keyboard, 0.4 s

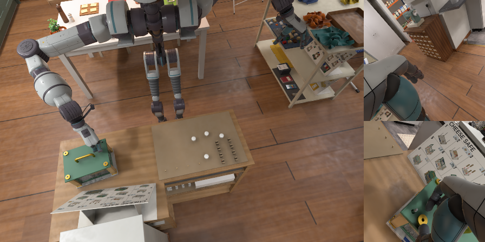R -524 1056 491, -14 99 4, 56 11 -82, 19, tips 24 31 133, 25 85 136, 9 55 93. L 573 801 979, 1 100 0, -96 1 27, 119, tips 22 14 152, 30 -130 154, 6 -130 154. Base. Camera 1210, -3 86 52, 100 4 0

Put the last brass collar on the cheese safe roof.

R> d1 f1 w4 i2 l4
